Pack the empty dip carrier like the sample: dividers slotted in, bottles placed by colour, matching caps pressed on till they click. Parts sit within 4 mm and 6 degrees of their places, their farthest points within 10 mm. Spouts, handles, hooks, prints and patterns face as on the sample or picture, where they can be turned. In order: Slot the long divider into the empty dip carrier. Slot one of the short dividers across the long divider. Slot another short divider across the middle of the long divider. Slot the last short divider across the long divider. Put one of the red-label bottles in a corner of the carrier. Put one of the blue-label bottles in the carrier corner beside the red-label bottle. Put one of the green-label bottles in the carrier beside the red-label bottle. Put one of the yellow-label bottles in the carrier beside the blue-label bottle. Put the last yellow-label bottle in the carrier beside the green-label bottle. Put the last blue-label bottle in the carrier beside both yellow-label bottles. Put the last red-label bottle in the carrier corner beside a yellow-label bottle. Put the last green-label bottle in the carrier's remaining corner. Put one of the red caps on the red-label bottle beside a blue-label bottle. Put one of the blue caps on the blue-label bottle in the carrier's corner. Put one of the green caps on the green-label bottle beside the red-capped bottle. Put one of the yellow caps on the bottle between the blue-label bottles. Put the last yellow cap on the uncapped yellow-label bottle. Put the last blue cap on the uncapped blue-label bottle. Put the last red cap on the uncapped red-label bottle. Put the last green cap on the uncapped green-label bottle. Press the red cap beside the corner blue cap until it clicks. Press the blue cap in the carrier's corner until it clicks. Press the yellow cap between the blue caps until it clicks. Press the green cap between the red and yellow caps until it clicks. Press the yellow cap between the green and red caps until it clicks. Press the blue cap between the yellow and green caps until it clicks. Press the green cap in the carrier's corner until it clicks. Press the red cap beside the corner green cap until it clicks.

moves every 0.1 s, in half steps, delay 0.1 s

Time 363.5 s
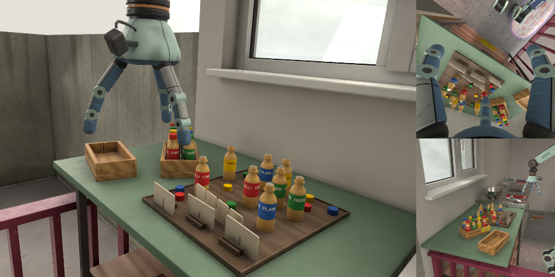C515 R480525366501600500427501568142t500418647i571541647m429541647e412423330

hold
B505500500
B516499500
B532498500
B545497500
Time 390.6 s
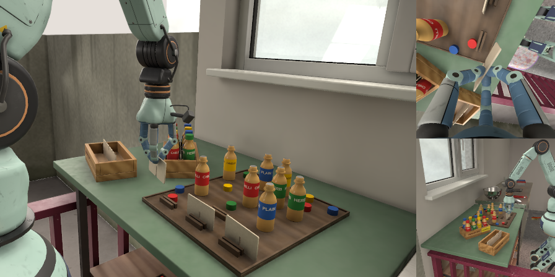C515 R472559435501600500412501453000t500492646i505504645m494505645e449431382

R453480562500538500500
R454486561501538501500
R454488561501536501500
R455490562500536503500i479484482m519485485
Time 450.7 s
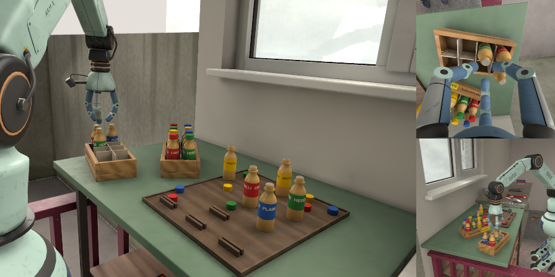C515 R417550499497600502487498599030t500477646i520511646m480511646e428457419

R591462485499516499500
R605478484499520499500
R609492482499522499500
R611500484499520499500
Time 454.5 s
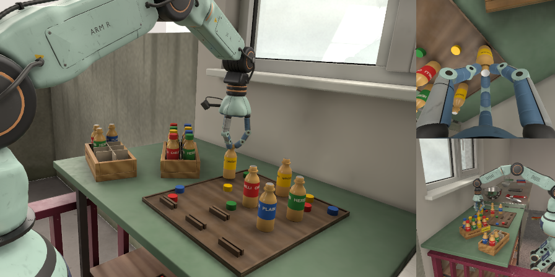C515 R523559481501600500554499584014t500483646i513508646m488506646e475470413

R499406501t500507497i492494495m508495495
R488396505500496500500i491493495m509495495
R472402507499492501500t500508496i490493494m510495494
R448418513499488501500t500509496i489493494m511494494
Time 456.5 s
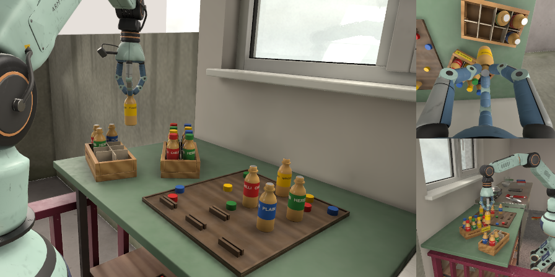C515 R437530502501600500483500599013t500484646i513508646m489506645e437454416

R440562513500486500500
R469562507501492501500
R487550502t500510495m510495495
R497528500t500511495i487490492m512494494
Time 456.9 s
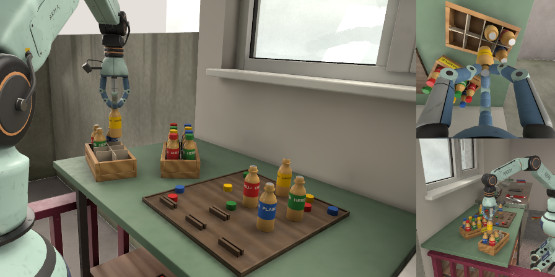C515 R426542505501600500474500597013t500484646i513508646m489506645e431459421

R500508500500500500500t500510495i489491493m510495495
hold
hold
R501508501500498503500
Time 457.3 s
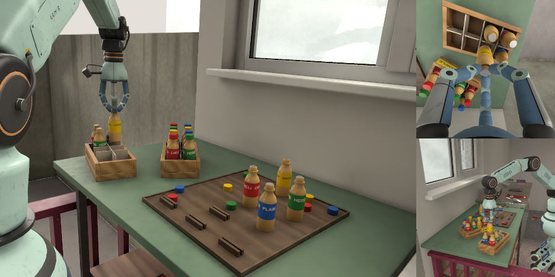C515 R426544505501600500474500597013t500484646i513508646m489506646e431460421

R503516503503496505500
R501530501
R499544501
R499554501
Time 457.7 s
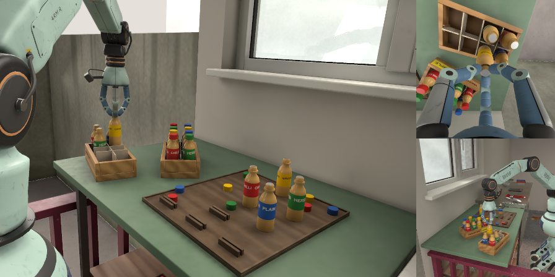C515 R426549505498600502472498596013t500484646i513508646m489506646e431460422

R500554500
R500542500
R500528500
R500512500
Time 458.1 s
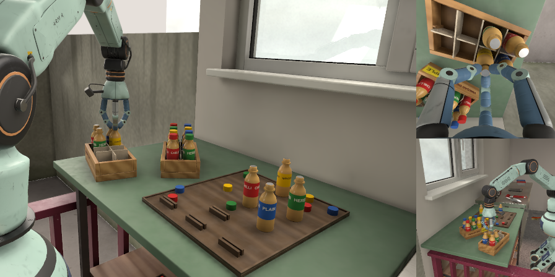C515 R426560506498600502472498596013t500484646i513508646m489506646e431464424

R500504500
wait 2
R500502500t500505498i494496497m504497498
Rt500500499i499500500m501500500
Rt500498500i502501500m498501500
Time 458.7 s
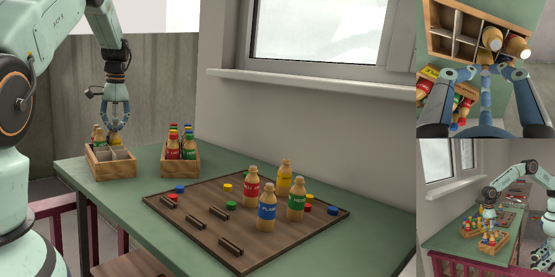C515 R426561506498600502472498596013t500484646i513508646m489506646e431465425

Rt500496500i504502500m496502500
R500500500t500494500i505503500m492505500
R500492500t500493500i506503500m492505500
R500476500t500497501i504502501m494503501
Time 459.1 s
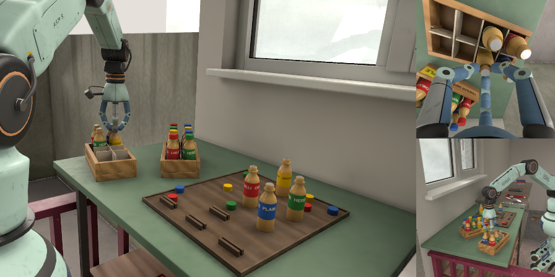C515 R426561506498600502472498596023t500479646i517510646m484509646e431465425

R503458500
R512442495500502500500
R531436490500504500500
R558444480499506499500
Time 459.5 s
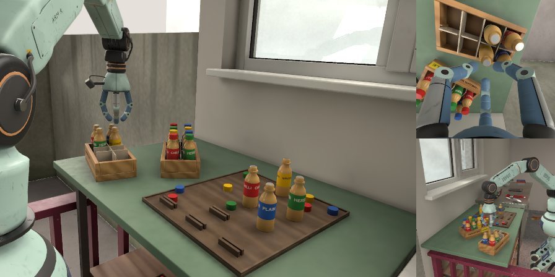C515 R428551505498600502473498596030t500477647i520512647m480511647e432461422

R583460470499508499500
R599478464500510500500
R604490464500512500500
R604498464499512499500
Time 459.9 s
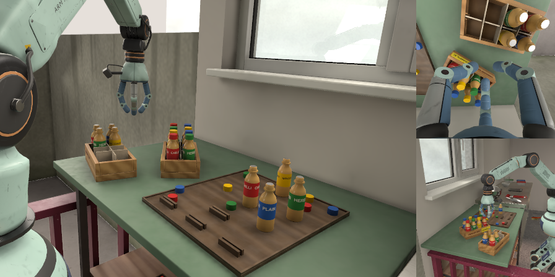C515 R446543498498600502479498598030t500477647i520512647m480511647e439454416

R601500464499510499500
R601502464499510499500
R604502464499512499500
R603502463499512499500
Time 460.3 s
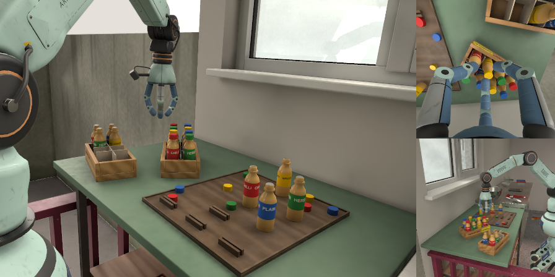C515 R469543490499600502488498599030t500477647i520512647m480511647e449451411

R603502463499510499500
R603502463499510499500
R604502464500512500500
R604502464500512500500
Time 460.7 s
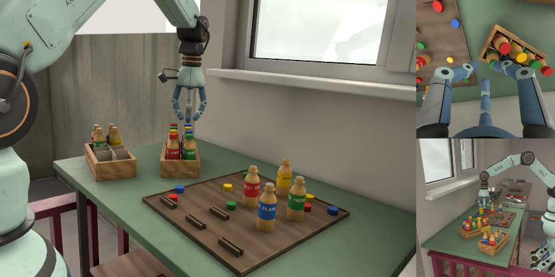C515 R491544482499600501496499600030t500477647i520512647m480511647e458451407

R603502463499510499500
R601502464500510497500
R601502464500512497500
R604504464499512499500
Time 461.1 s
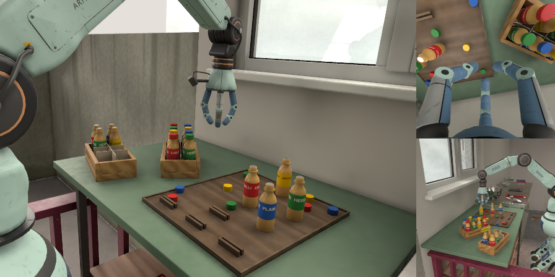C515 R513544474499600501504499600030t500477647i520512647m480511647e467454405

R604502464499512499500
R603504463499510499500
R603504463501510499500
R601510464501512499500
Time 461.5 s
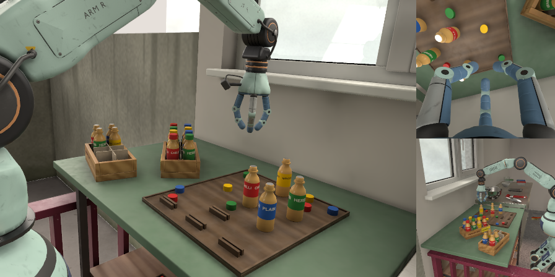C515 R536545466500600500512500599030t500477647i520512647m480511647e478461403

R600520466499512499500
R588538471499508499500
R571552475500506497500
R542556483500504497500
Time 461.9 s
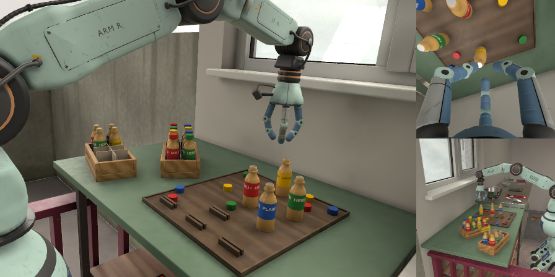C515 R556550458500600500520500598030t500477647i520512647m480511647e490474402

R518550492
R506530500500502500500
hold
hold
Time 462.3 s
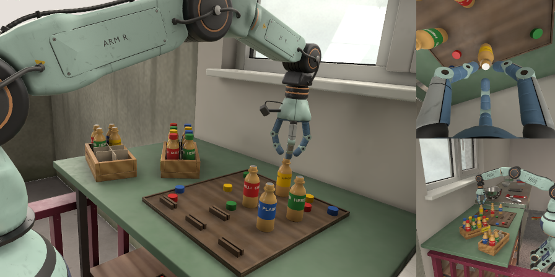C515 R560559457500600500522500598030t500477647i520512647m480511647e494481403

hold
hold
R497512500501500499500t500506500i495497500m504498500
R496524499
R497524497t500506500i495497500m505498500
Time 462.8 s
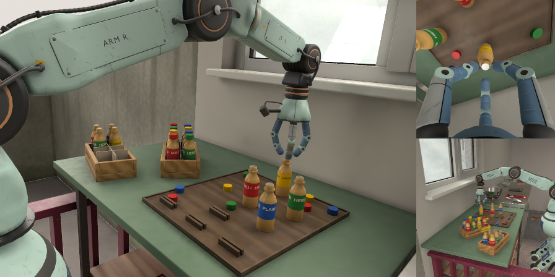C515 R560560457501600500522500598029t500478647i520511647m480511647e494480403

R499518499t500506500i494497500m505498500
R500510500t500506500i495497500m505498500
Rt500503500i497498500m505497500
Rt500502499i498498499m501499500
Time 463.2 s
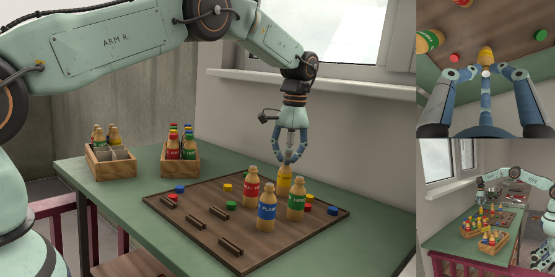C515 R560564457501600500522499598016t500485647i514509648m486509647e494481403

R500504500t500507496i490494494m508495495
hold
Rt500508497i490494495
Rt500508496m508495496
R500500500t500509496i491494495m509495495
R500480500t500510496i490493495m510494495
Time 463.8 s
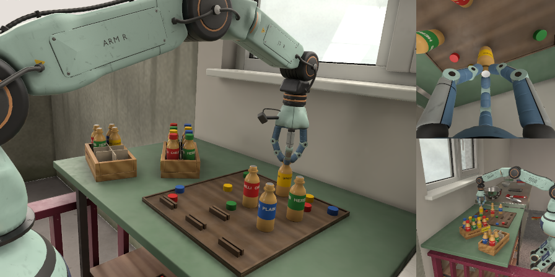C515 R560564457501600501522499598013t500486647i512507646m487508646e494481403

R496456502499498499500t500511495i489492494m511493494
R476432506499496499500i487492493m513492493
R452424511500494500500t500512494i486491492m514492492
R427434516500490500500t500513494i485490492m515491492
